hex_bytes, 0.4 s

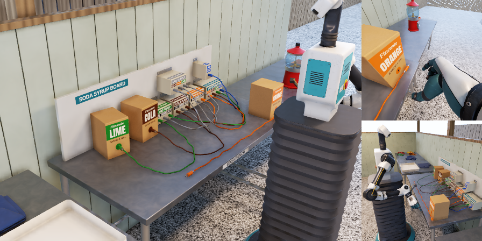R 645 938 2093, -40 85 34, 64 0 77, 50, tips 15 2 124, 15 91 125, 6 44 74, -10 41 65, -21 39 60. Base. Camera 1053, 0 44 90, 100 -1 0

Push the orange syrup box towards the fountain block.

961903B51800800800799800800800800800800800800800800800800800800800800800800
